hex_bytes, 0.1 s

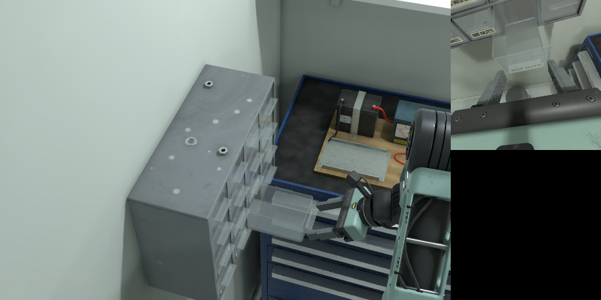R 145 1197 906, -77 57 28, 34 0 94, 72. Camera 2393, -4 73 69, 100 5 0

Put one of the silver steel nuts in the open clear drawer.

84B8027A0800800800574
